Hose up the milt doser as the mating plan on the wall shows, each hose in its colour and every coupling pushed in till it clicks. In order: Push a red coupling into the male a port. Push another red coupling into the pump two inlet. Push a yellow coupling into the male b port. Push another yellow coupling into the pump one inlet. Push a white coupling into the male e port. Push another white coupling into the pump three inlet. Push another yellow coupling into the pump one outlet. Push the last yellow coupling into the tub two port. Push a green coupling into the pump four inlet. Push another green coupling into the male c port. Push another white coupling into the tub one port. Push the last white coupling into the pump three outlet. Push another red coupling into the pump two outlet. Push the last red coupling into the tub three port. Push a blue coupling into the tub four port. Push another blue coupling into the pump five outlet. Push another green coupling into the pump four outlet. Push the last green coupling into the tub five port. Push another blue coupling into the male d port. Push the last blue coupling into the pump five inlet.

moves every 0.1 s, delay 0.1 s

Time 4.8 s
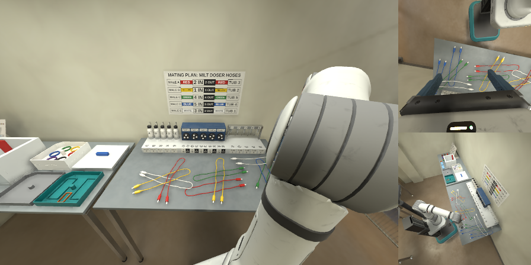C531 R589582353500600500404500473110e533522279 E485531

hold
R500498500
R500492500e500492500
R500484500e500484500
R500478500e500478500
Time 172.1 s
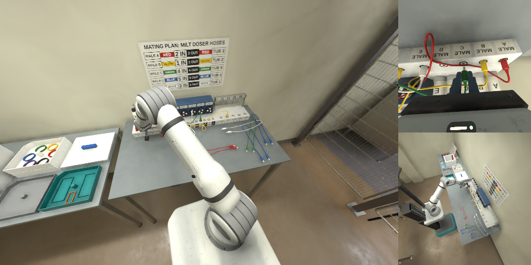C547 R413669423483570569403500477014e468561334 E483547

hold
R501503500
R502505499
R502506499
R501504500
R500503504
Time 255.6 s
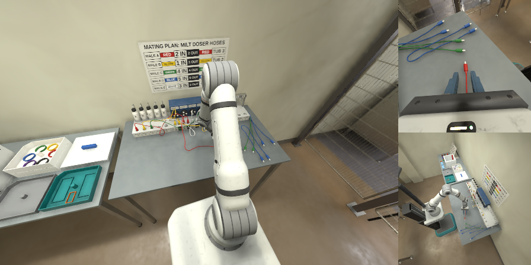C547 R549672385569572489481503402028e514546345 E483547

R503512499
hold
hold
hold
hold
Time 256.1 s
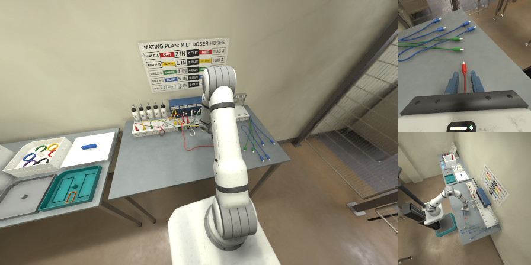C547 R550676384569571486481500402028e515552350 E483547

hold
R506502498
R513505497
R519511497500499500500
R520515497
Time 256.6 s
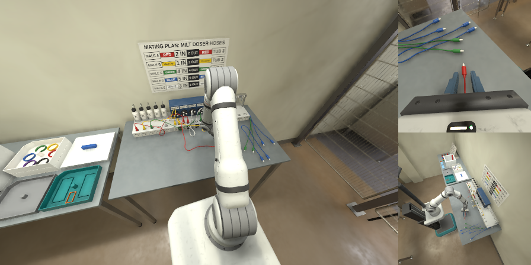C547 R553678384569571487481500402028e516552351 E483547

R515519498500499499500
R509520499
R503516500
R501511500
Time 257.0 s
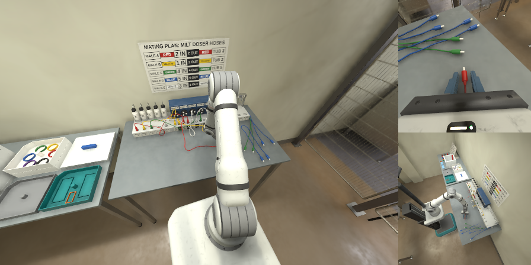C547 R559685383570570487482500402028e520557355 E483547

R500505500
R500504500500500501472
hold
hold
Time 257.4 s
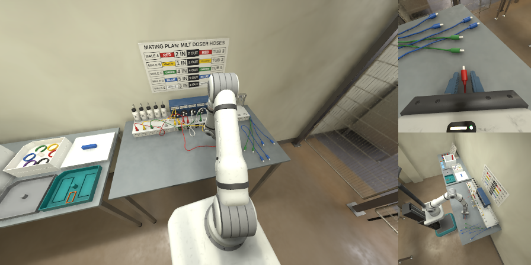C547 R559687383570570487482500402027e520559357 E483547

hold
hold
hold
hold
hold
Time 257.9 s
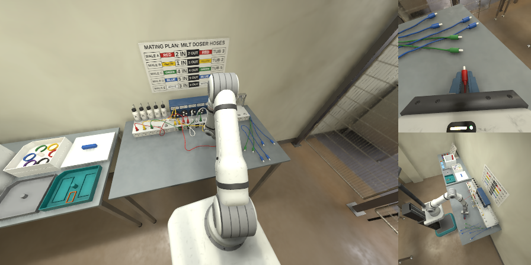C547 R559687383570570486481499402014e520559357 E483547

R501490504503499500500
R502476506507500501500
R504463509515502504500
R506459514523505506500
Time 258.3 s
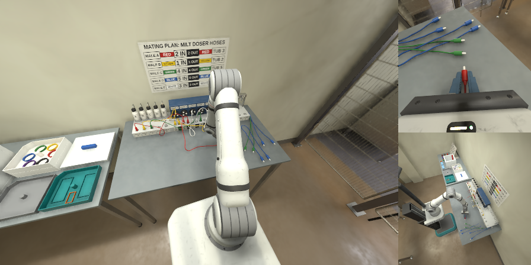C547 R559682384570571490482503402014e520555353 E483547

R508464520528508509500
R507472523529510512500
R507477524529510515500
R508480526528511517500
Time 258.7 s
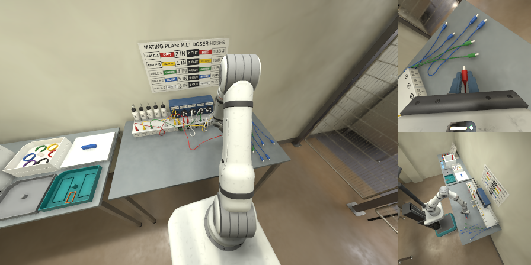C547 R562667393558580514467539414014e526540340 E483547

R508482529527512518500
R508484532525512520500
R508486534523512522500
R509487536522513524500
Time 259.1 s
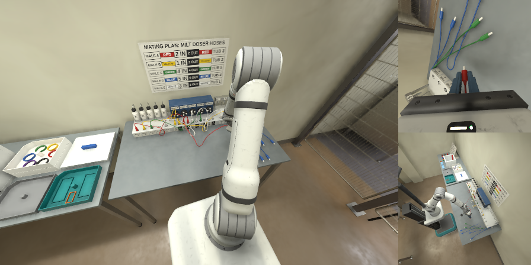C547 R565660405540585536441553440014e533534332 E483547

R508490539520513526500
R507492542518512527500
R507494544516511528500
R506496545515509530500
